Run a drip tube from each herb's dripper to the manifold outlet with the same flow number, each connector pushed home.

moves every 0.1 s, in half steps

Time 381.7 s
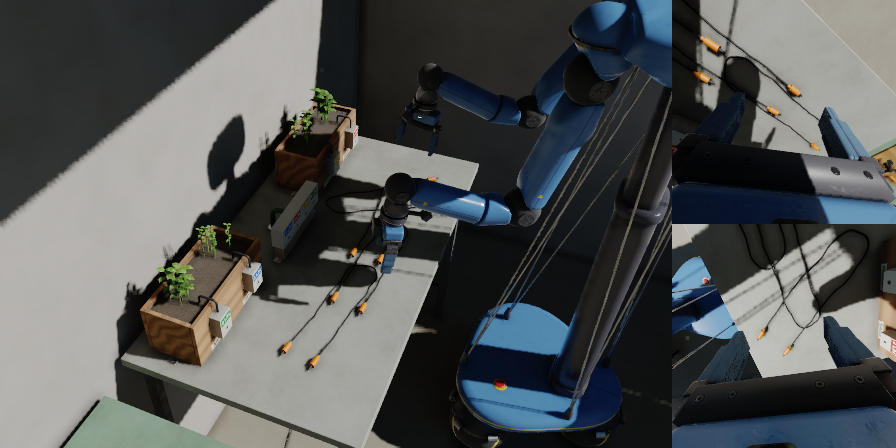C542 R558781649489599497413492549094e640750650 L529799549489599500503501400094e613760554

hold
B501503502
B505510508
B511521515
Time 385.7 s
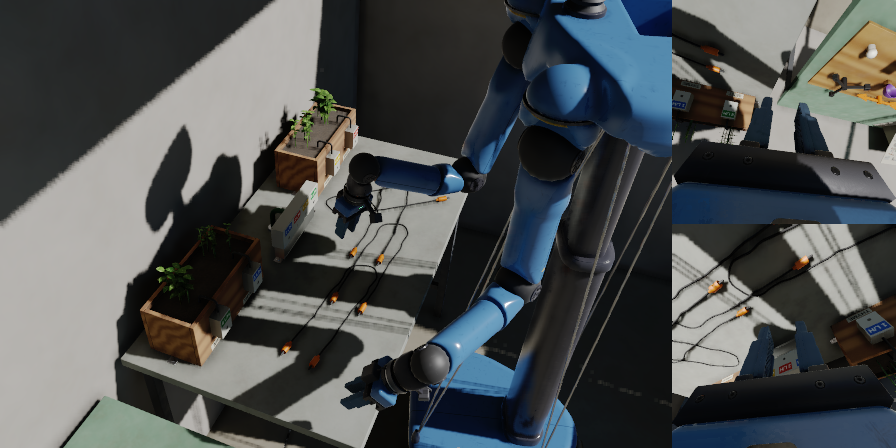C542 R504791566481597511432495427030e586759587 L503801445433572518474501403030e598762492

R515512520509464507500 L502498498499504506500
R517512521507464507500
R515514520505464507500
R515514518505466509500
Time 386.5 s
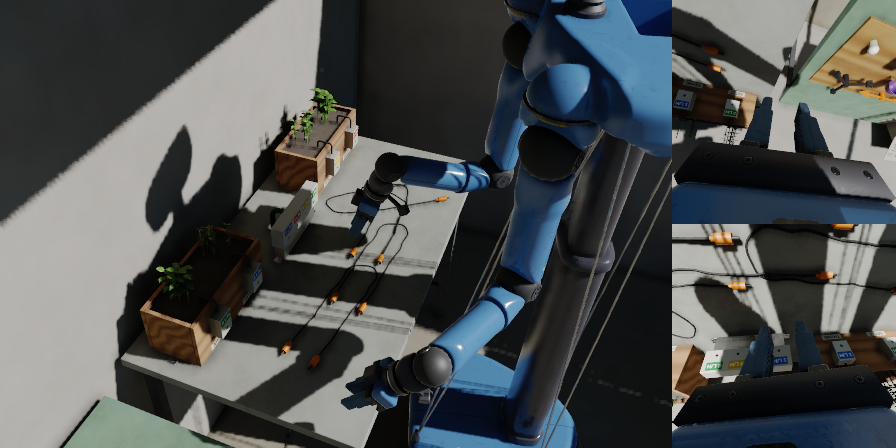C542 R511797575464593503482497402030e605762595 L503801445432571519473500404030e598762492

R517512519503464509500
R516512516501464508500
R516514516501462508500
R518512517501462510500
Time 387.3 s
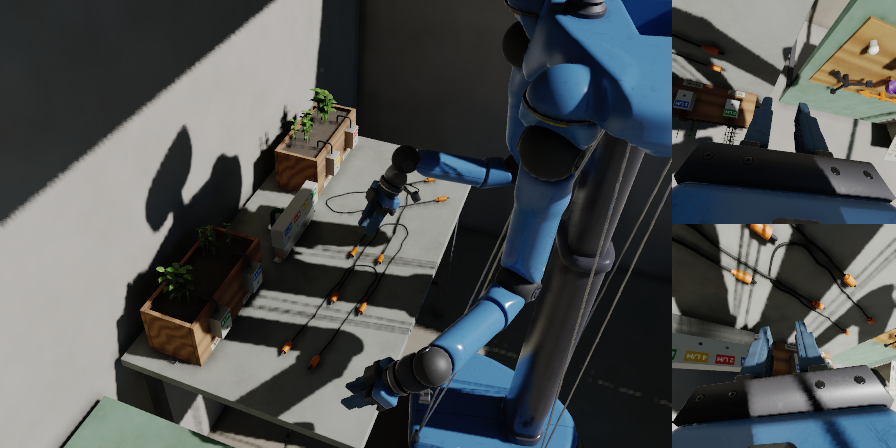C542 R519803582456588480538498408030e624761596 L503801445432571519473500404030e598762492

R518514515499464508500
R518516515497464506500
R520518515497462506500
R520518515497462506500
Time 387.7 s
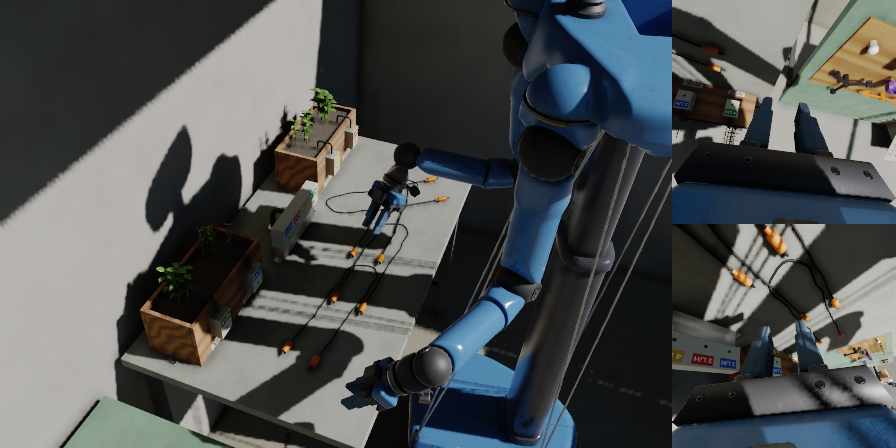C542 R523807586460585465563498422030e626761593 L503801445432571519473500404030e598762492

R518518515497464506500
R518518513495464505500
R518520513495462505500
R518520513495462505500
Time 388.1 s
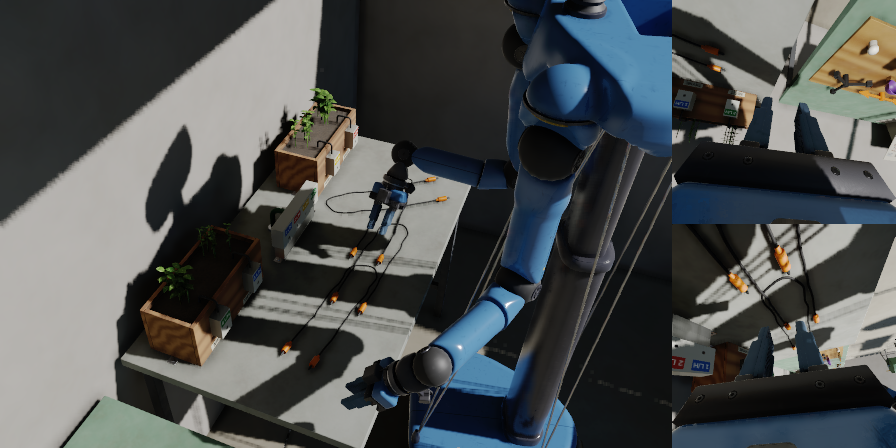C542 R527811589468582452582499443030e623761591 L503801445432571519473500404030e598762492

R520522515495464505500
R520524515495468503500
R516518513498476502500
R513512510498486502500
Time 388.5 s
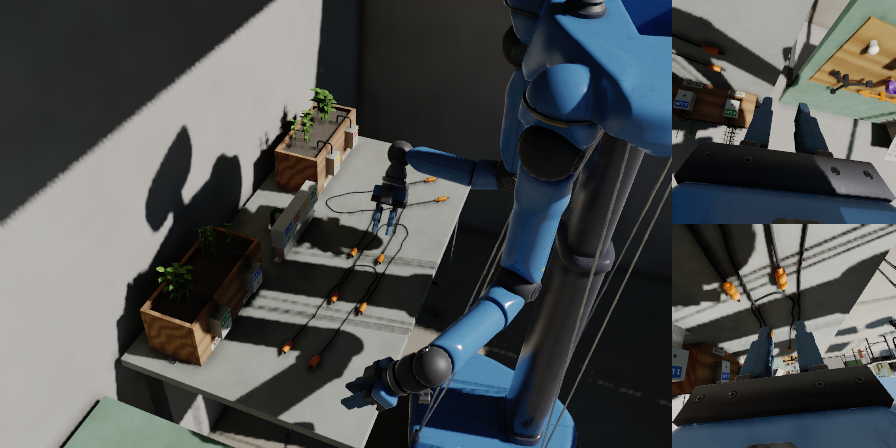C542 R531816592477579443593500462030e618762592 L503801445432571519473500404030e598762492

R507506505498494502500
R502502500500498500500 L500498500
R500500500
hold
R500502500
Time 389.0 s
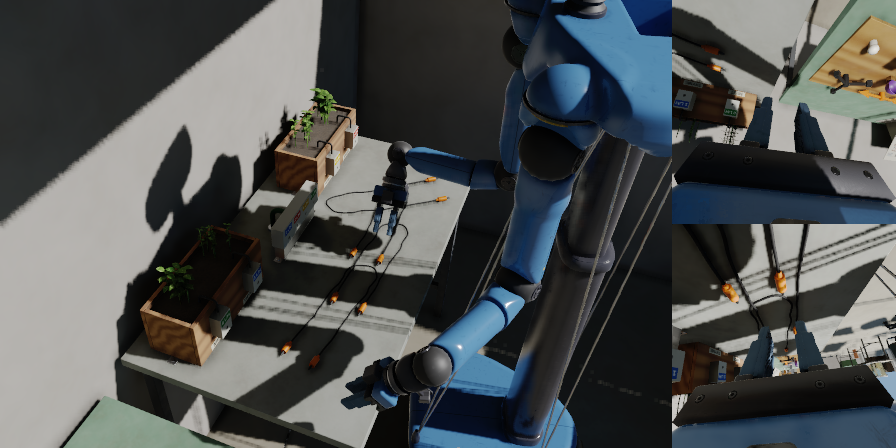C542 R532816592478579443593500464030e617762592 L503801445432571519473500404030e598762492

R502516500
R502536500
R502556500
R504570499500502500500
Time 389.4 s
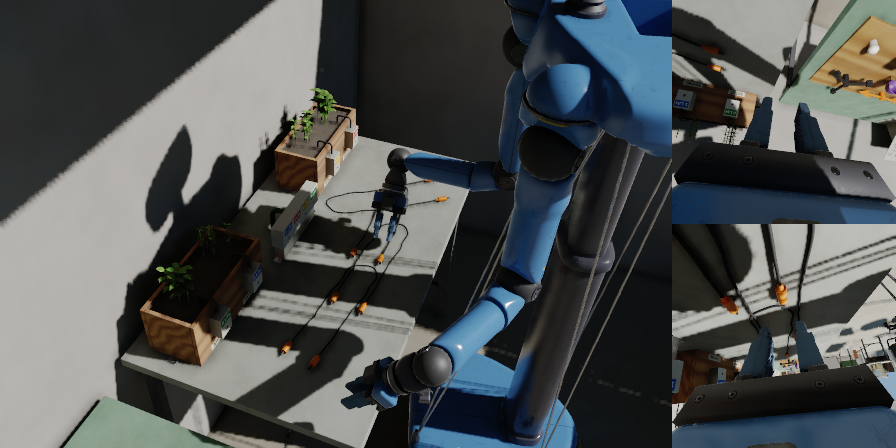C542 R532824592478579442593500464030e616762592 L503801445432571519473500404030e598762492

R503568494
R499558490
R496540489
R496524489
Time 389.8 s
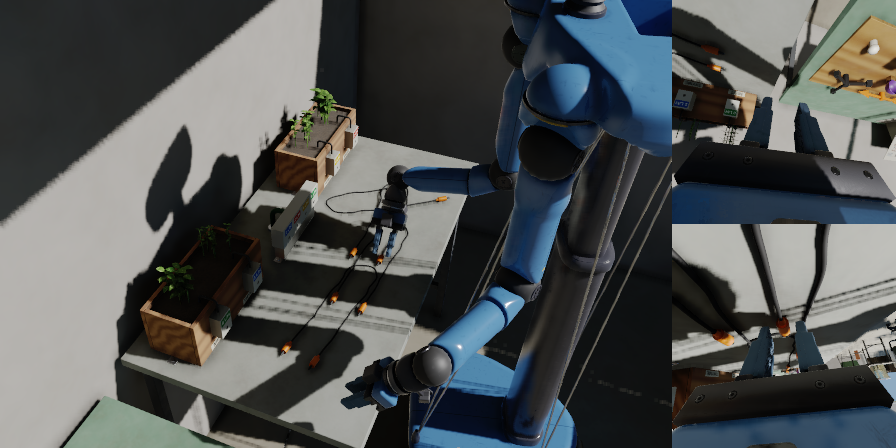C542 R532837590477579442593500463030e613762593 L503801445432571519473500404030e598762492

R499512494
hold
hold
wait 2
R498502498
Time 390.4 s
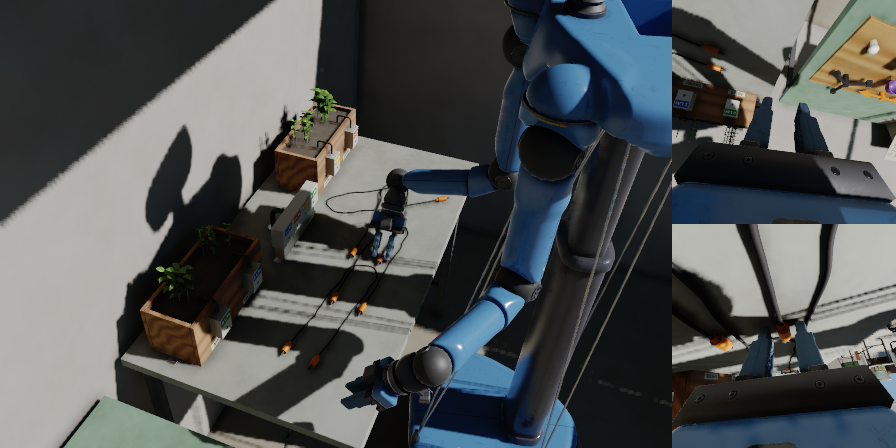C542 R532838589477579443593500463030e613762594 L503801445432571519473500404030e598762492

R499504496 L500500500
R499502496
hold
hold
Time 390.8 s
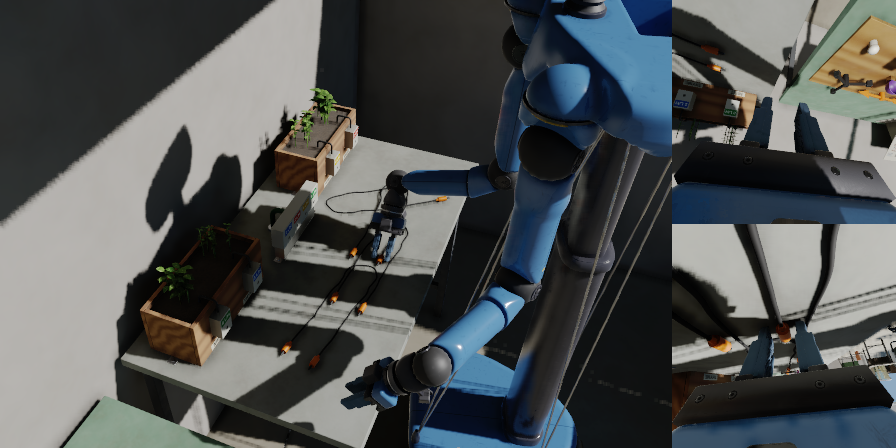C542 R531839589477579443593500463030e613762594 L503801445432571519473500404030e598762492

R500500500500500500470
hold
hold
hold
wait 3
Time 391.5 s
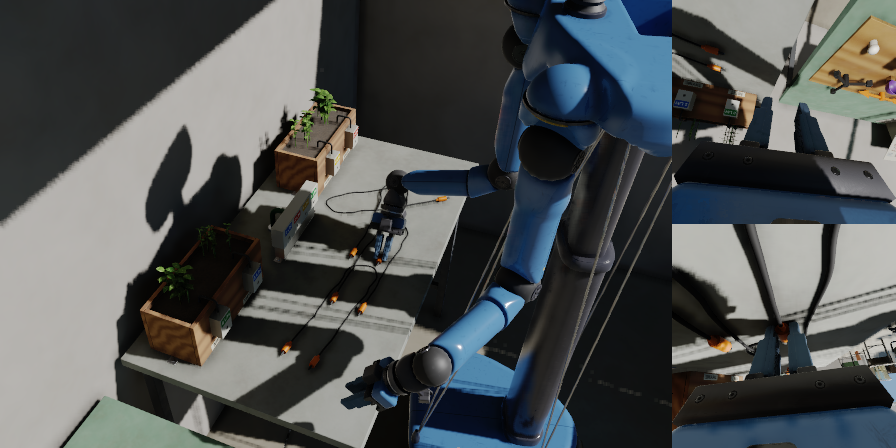C542 R531839589477579443593500463015e613762594 L503801445432571519473500404030e598762492

hold
hold
hold
R500488502500502500500
R496476501500504500500
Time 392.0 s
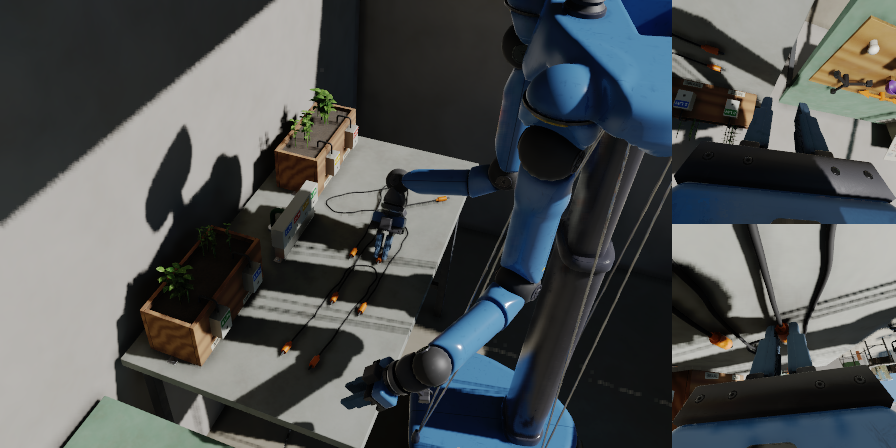C542 R531837589477579443593500462015e613762594 L503801445432571519473500404030e598762492

R492464501500512500500
R490454502498520502500
R487450504495528503500
R485454504495534503500
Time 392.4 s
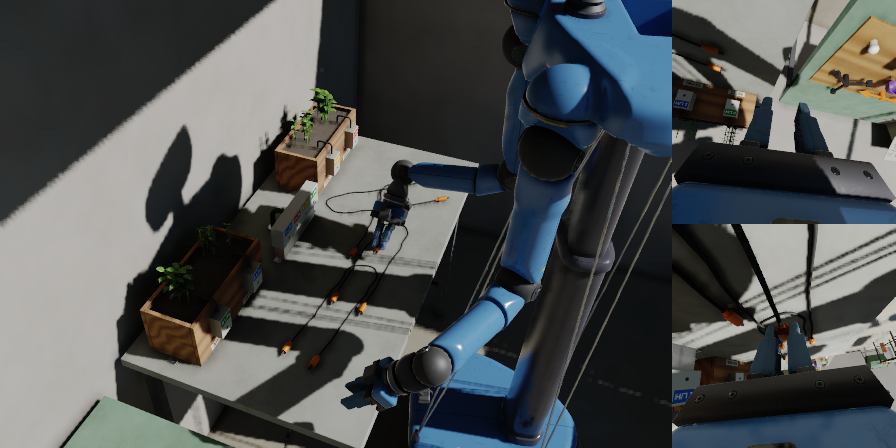C542 R529827590466578447584500446015e619762591 L503801445432571519473500404030e598762492

R481458505496536501500
R474462508498536502500
R470468510497536504500
R466474513497536504500
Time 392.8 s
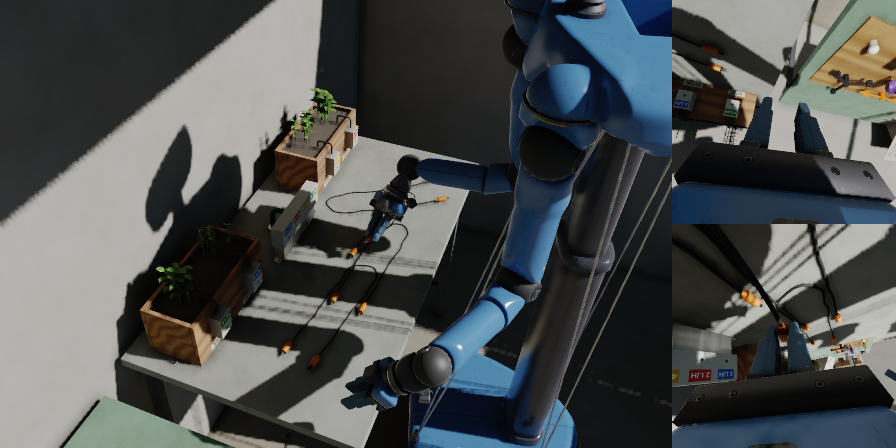C542 R523820592451576457566500425015e625761589 L503801445432571519473500404030e598762492

R461478514498536502500
R459482514500536502500
R457486516500538502500
R457488516500538502500
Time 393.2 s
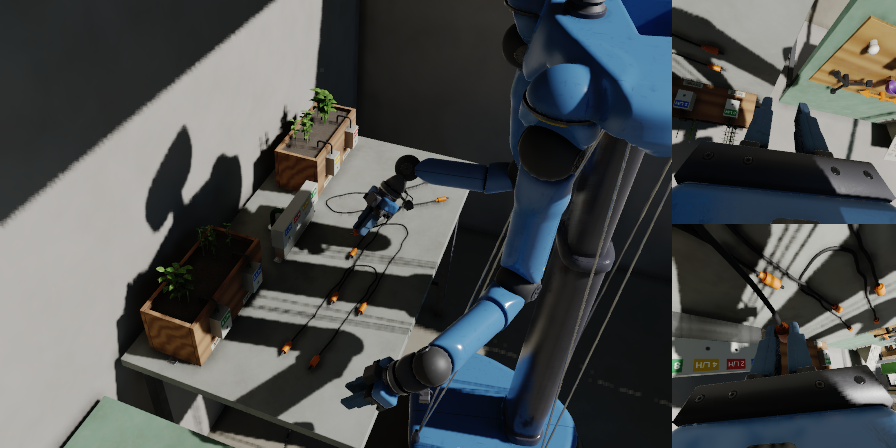C542 R514816595440575472542500409015e626761591 L503801445432571519473500404030e598762492

R457490516500536500500
R459492518500536500500
R459492518500536498500
R459490516500536498500
